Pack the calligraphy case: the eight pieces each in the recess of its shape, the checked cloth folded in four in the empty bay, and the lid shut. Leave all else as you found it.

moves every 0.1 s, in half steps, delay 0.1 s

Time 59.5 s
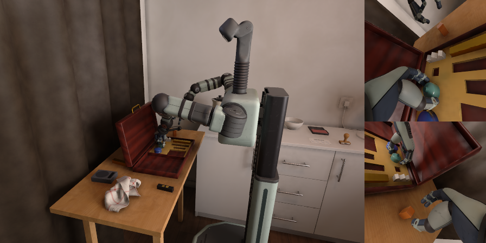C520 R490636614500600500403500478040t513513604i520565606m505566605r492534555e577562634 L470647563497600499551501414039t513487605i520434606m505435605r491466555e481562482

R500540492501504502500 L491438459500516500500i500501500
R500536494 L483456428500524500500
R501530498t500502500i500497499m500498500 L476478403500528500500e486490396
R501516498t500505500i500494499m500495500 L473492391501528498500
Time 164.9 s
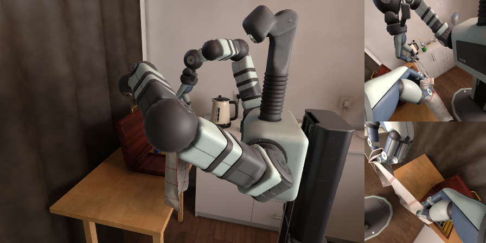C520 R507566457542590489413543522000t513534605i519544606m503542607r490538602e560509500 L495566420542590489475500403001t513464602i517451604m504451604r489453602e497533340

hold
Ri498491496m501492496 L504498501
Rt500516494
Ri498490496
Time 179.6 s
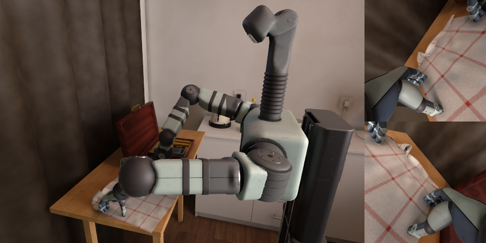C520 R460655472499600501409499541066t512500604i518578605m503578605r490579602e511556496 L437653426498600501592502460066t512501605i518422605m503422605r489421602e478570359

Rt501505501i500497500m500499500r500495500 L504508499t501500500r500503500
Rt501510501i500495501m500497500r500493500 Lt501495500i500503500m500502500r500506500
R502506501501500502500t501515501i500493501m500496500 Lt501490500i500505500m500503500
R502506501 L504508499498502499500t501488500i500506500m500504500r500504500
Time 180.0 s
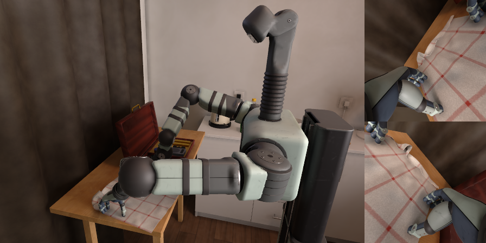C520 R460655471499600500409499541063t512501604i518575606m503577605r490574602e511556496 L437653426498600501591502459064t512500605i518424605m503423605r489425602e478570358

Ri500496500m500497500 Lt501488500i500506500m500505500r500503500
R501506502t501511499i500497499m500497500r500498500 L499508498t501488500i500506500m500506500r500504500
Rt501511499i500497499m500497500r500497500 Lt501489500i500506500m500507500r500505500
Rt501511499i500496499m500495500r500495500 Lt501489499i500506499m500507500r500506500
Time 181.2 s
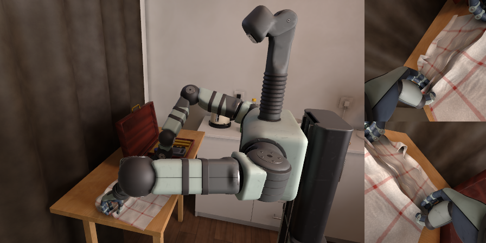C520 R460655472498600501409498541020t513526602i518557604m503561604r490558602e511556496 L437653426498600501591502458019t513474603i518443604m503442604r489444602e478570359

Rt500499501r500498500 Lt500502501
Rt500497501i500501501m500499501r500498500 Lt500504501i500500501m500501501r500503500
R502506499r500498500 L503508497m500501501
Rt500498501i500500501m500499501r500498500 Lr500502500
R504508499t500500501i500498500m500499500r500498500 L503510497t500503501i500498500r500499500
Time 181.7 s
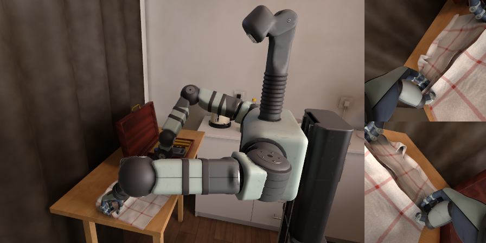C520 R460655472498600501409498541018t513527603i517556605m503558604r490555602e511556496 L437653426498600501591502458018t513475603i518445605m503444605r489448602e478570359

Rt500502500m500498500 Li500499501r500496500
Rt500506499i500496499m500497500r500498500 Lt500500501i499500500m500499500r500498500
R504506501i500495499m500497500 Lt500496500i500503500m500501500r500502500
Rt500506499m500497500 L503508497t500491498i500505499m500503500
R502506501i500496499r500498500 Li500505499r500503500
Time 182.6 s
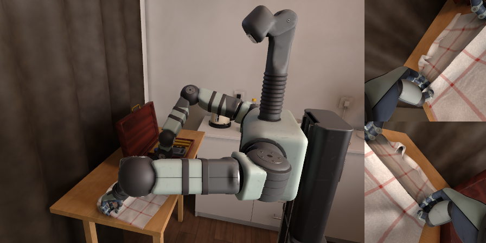C520 R460655472498600501409498541005t513534602i518550604m503553604r490551602e511556496 L437653426498600501591502458008t513469602i518450604m503447604r489450602e478570359

Lt500495499r500501500
Rt500502500i500498500m500499501 Li500504499r500501500
R506508498r500499500
Rt500503500i500498500 Lm500502500r500501500
Ri500497499m500498500r500498500 Lm500503500r500501500
Rt500504499
Ri500496499m500498500r500498500 Lr500501500
Lt500494498i499504499
hold
R504506501m500498500
R504504501r500499499 L503506497i500504499r500501500
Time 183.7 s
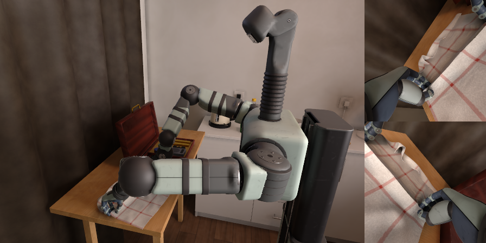C520 R460655472498600501409497541003t513535602i518549604m503551604r490547603e511556496 L437653426498600501591502458007t513469603i517451604m503448604r489452603e478570359

R504502499 L503504497
Rt500505499i499496499r500499500
Li500504499
Rm500498500r500499500 Lm500502500
Ri500495499 Li500505499
Rt501505498m500497500r500498500 L503504497m500502499r500501499
R504498501499500498500m500497499 L503500497499498498500t501494498
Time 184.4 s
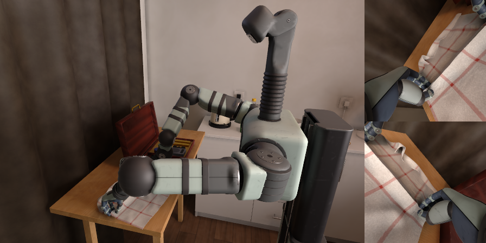C520 R460655472498600501409498541002t513535603i517548605m503550605r490546602e511556496 L437653426498600500591502458006t513468603i517451605m503449605r489453603e478570359

R508478500498496494500t501506498i500495498 L507478496498496494500m501503499
R512454497497494490500m500497499 L514454496498496492500r500501500
R519434495495494489500 L522434496495494491500
R529426494494492487500 L533426493495492489500t500496499i500503499m500501500
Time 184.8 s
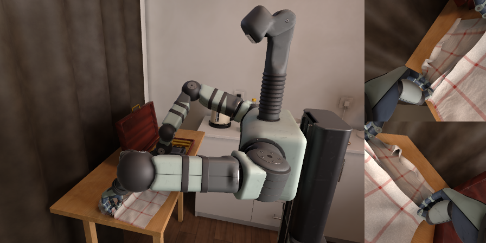C520 R461648471503600499408503538000t514536603i518547604m503547604r490544602e513552497 L438647426503600499592497461001t514466602i517453604m504451604r489454602e478566358

R539426491494490487500i500495499r500499500 L551424488494492485500
R548426487494490485500t500505498 L566426484493490483500r500501500e511456495
R552428486495490483500 L574430482493490483500t500496499m500502500
R556432485495490483500t500506498i499495498 L580432481494490485500i500504499e519444495
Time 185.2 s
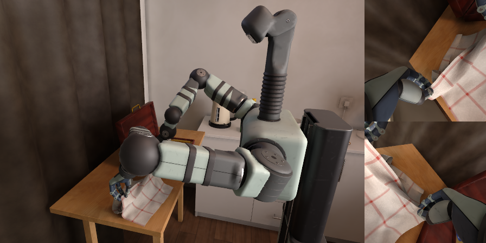C520 R471632469514599496406515531000t513536603i518547605m503547604r490544602e521539502 L450631423514599496594486468001t514465602i518453605m504451604r489455602e481555357

R564438483494490485500m500499500 L584436479494490485500t500495499e529424500
R570444483493492483500 L587446478493490481500r500501500e538414504
R576456482494496477500i500494498 L591458477491492475500t500494498i499505498m500502499e537430500
R582470480492498471500r500499500 L593468477492498471500
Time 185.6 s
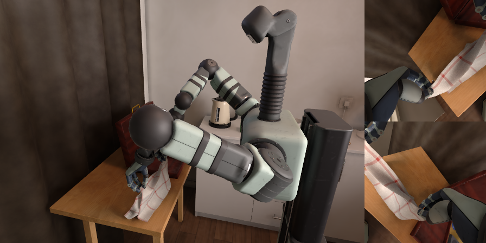C520 R485619465527596493407528524000t513536603i517548605m503546604r490544602e531530506 L469618418526596493593473476000t514465603i518453605m504452605r489455602e487540356

R587482476492498469500e518492514 L591480477491500467500r500501500
R587490476494500469500e512496513 L587488476492500469500
R572494483495500474500 L572492483493500475500
R551496488495500483500 L553494488497500482500
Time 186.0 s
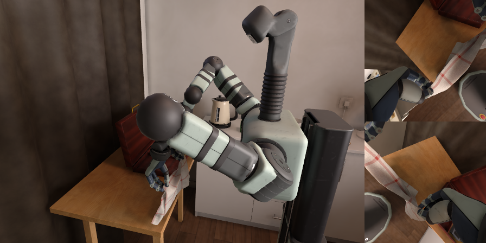C520 R504615461547587488415549522000t513536603i518547605m503546604r490543602e536527508 L489614413547587488585452479000t513465603i517453605m504452605r489456602e491533354

R527498493 L529498494499502490500
hold
R502500499499500498500
hold
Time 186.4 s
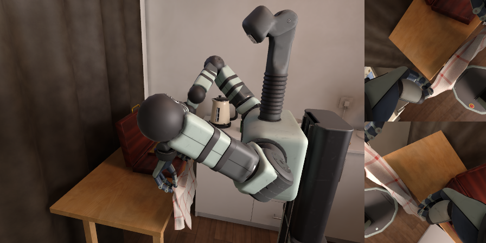C520 R509615459552584487418554521000t513536603i518547605m503546604r490543602e537526509 L494614411552584487581446479000t513465603i517453605m504452605r489457602e492533352

L502498499
L502500499
R501518498501500502500 L502520499
R499546498501500504500 L502546499501498504500
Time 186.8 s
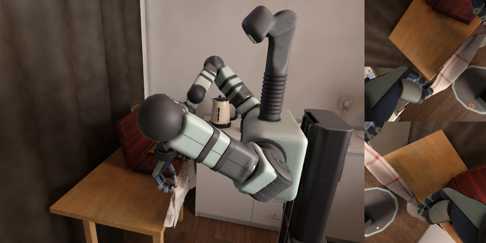C520 R509615459552584486418554521000t513536603i518547605m503546604r490543602e537527509 L494614412552584487581446479000t513465603i517453605m504452604r489457602e492533352

R496572501502500506500 L500570500502498506500
R496590501502500508500 L499588502502500506500
R496596499502500508500e445560490 L498596501502500506500e464560526
R496594499502500508500e447566489 L498594501502500508500e468564525
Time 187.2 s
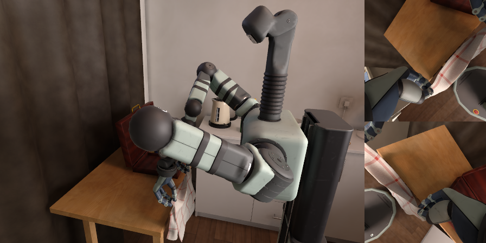C520 R508632459549586488416550521000t513536603i518547605m503546604r490543602e529533507 L493631412549586487583449479000t513465603i517453605m504452604r489457602e487540356

R488574503504500515500 L490572503504500515500e477550523
R479548506507500525500 L481546505507500525500
R473524507509500533500 L473526507509500533500
R469512508507500535500 L467514509508500537500
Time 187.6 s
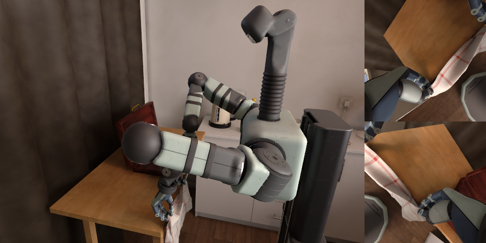C520 R503647460537593491410538523000t513536603i518547605m503546604r490543602e520544504 L489645413537592491590462477000t513465603i517453605m504452604r489457602e482550361

R465506509508500537500 L465508507508500537500
R461506510510500537500 L463506510509500535500
R455506510508500531500 L455506510508500531500
R445506513507500527500 L445506513507500527500
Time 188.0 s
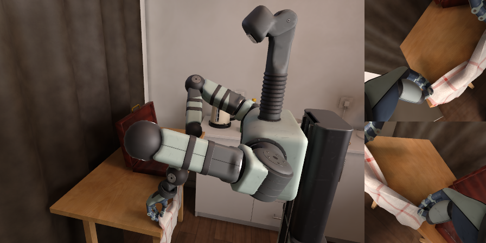C520 R494649463511599497404511524000t513536603i518547605m503546604r490543602e516546499 L480648415511599497596488475000t513465603i517453605m504452604r489457602e481552367

R440506516507500525500e489524499 L440506516507500525500e495524503
R438504517507500525500e493526504 L438506517507500525500e492528502
R436504517505500526500 L436506517507498525500e494526500
R438504515505500526500 L436506515507500525500
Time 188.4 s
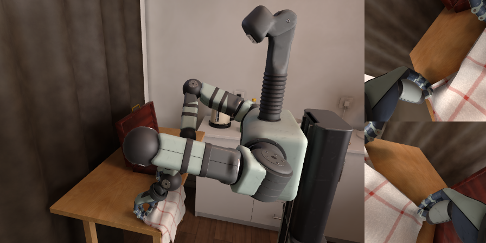C520 R480650466492600502403492524000t513536603i518547605m503546604r490543602e514550497 L465649419492600502597508475000t513465603i517453605m504452604r489457602e480556368

R438504517506500523500 L438506515507500525500
R438504515506500523500 L438506515507500525500
R438504517507500525500 L438506517504500524500
R438506515507500525500 L438506517506500523500
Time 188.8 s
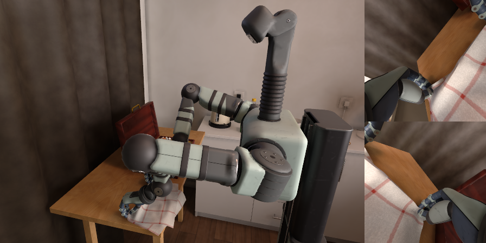C520 R465652470474596507406474524000t513536603i518547605m503546604r490543602e512555497 L450651422474596506593527476000t513465603i517453605m504452605r489457602e479561368

R443504513504500522500 L444504515506500521500
R456502512503500518500 L453502511505500519500
R475500507503500512500 L475500507503500512500
hold
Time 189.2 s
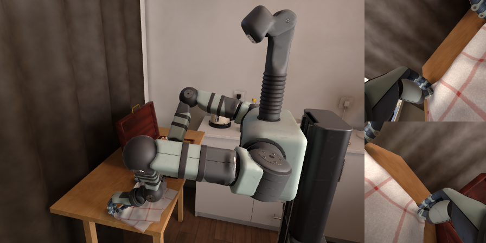C520 R453653473461591510411459522000t513536603i518547605m503546604r490543602e511559495 L438651425460591509588541477000t513465603i517453605m504452604r489457602e478563371

R502498499 L502498501
hold
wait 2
Ri499495498r500501500 Lt500495498i500505498
Rt500499500i499500500m500503501r499505500 Lt500501500i500500499m500498500r500495500
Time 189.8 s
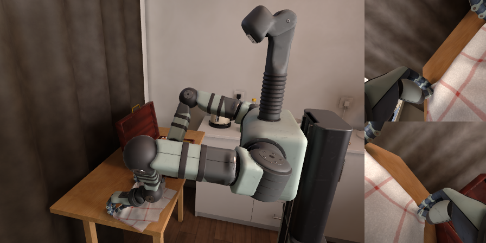C520 R453653473460591510412459522000t513536603i518547605m503546604r490543602e510559495 L438651426460591510588541477000t513465603i517453605m504452604r489457602e478563372

Rt500490501i499506500m500508501r500510500 Lt499509501i500494500m500494500r500490500
Rt500486502i500509500m500510501r500513500 Lt499513502i500491501m500492501r501492500
Li500491501r500490500
Lr500494500
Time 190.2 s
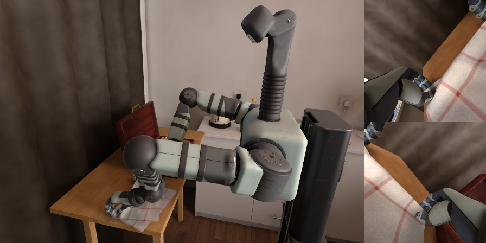C520 R453653473460591510412458522014t513527604i517553605m503554605r490553602e510559495 L438651426460591510588541477015t512473604i517447605m504446605r490448602e478563372

hold
Lt500504501
hold
Lt500504501
hold
Lt500505501
hold
R502496499500498500500t500498500i500502500m500502500r500502500 L502498499500502500500t501507500i500498500m500498500r500498500
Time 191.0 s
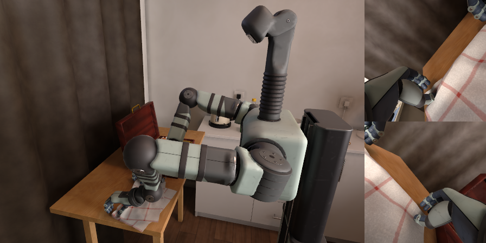C520 R453653473460591510412458522021t513522605i518556605m503556605r490557602e510559495 L438651426460591510588541477021t512477604i517443605m504444605r489443602e478563372

R502490499501490496500 L502494499499508498500t501508500
R501484498502482493500 L504486499497512497500
R502476499503474489500 L504476499495518495500
R500472500503468487500t500499500 L504470501495520495500t500499500
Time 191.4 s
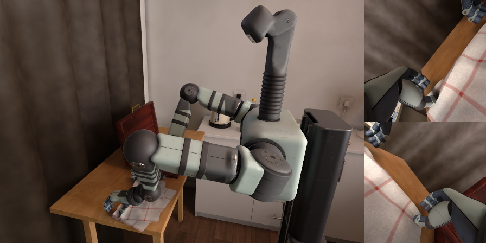C520 R453651473463592508409462513025t513521605i518558605m503558605r490559602e511554493 L438649426462592511587539471029t513483604i517441605m504442606r489441602e479559371

R500470500503466487500 L504470501496522493500t499497500
R501472496503466487500t500497500i500502500m500502500r500502500 L509474502494524491500t499500500i500496500m500496500r500496500
R500472494503468487500t500494500i500506500m500506500r500506500 L515472502494528491500t499505500i500493500m500492500r500492500
R500472492501470487500t500491500i500509500m500509500r500509500 L523472502494530491500t500509500i500490500m500489500r500489500
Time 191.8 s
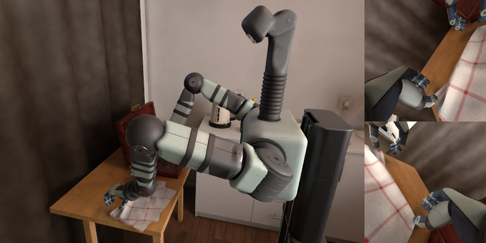C520 R453645473471596502405471489027t513519605i518559605m503559605r490559602e515543492 L440644426470594512583532454030t513482604i517439605m504440606r489439602e482549369

R499474488501470489500t500489500i500511500m500511500r500511500 L532474502491532490500t500511500i500489500m500488500r500489500
R501476487503470489500t500488500i500511500m500511500r500511500 L536476505491534490500t500512500i500489500m500489500r500489500
R501478487503472487500t500488500i500511500m500512500r500512500 L537476507493534489500t500512500i500489500m500489500r500489500
R500480485503472487500t500490500i500510500m500510500r500510500 L538478504493534489500
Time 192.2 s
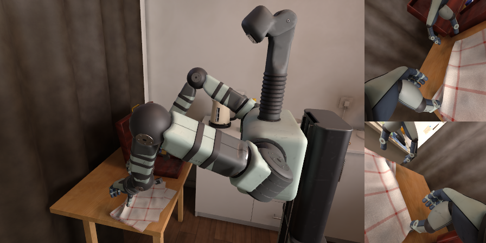C520 R452639470480598498408480467052t513507605i518572605m503572605r490572603e519537493 L446638427480597512571523433056t512495605i517426606m503426606r489426602e485541364

R500480485503472489500i500506500 L538478504491534490500
R500478485503472489500 L538478504491534488500
R500478485503472489500 L539478506491534488500
R500478485503470487500 L539478506491532490500e511486493
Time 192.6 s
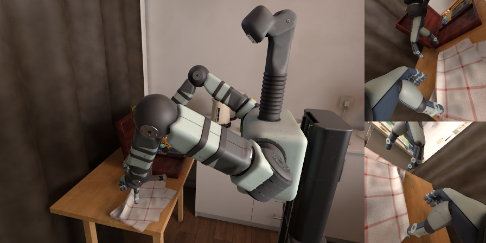C520 R452635467490599497415489448068t513499605i518579605m503580605r489580603e520535493 L455634428491599509553513416068t512501605i517421605m503421606r489420602e489535361

R500478485501470487500 L539480506491532490500
R500480485501472489500 L538480504491534490500
R500482485503474489500 L536478505491534490500
R501482487503476489500 L533480506491528490500
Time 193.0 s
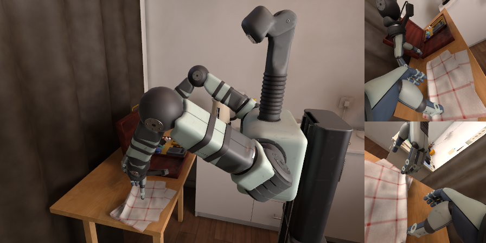C520 R452631464499600497428497430068t513499605i518579605m503580605r489580603e519535491 L463630429500600503531503405068t512501605i517421605m503420606r489420602e491531361

R502484491502482491500 L526486505494522491500
R502490493501488496500 L518492504497514495500
L509494502
R502498499500498500500 L504496499500502500500
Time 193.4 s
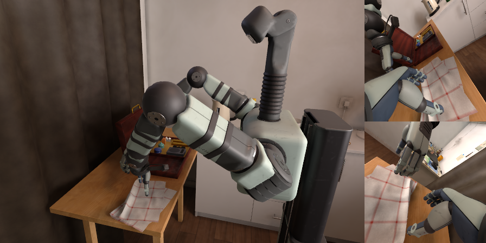C520 R452629462505600499438502422068t513499605i518579605m503580605r489580603e518536490 L468627430505600499517498401068t512501605i517421605m503420606r489420602e493529362

R502498499
hold
R504500501500504500500t500502500i500497500m500497500r500499500 L502500499500496500500t500498500i500502500m500502500r500502500
R512506505500512500500i500498500m500499500r500497500 L501500498500488500500t500495500m500501499
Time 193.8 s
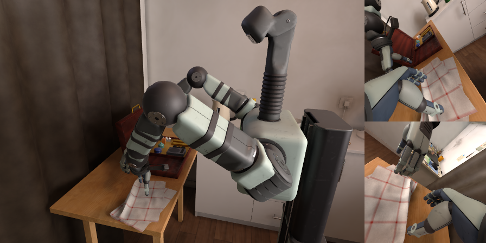C520 R452628462505600499438502422068t513499605i518579605m503580605r489580603e518536490 L468627429505600499517498401068t512501605i517421605m503420606r489420602e493529362

R517510510501520502500t500507501i500495501m500498500 L500500494498480501500t500499500i501500500m500500499r500501500
R524514512501530502500t500501500i500499500m500498500r500499500 L499500488498472501500t500499500i500501500m500501500r500501500
R529518515501536502500t500501500i500498500m500499500r500499500 L500500485498468499500
R529518517501536504500t500504500i500497500m500498500 L498502486496466499500i500501500
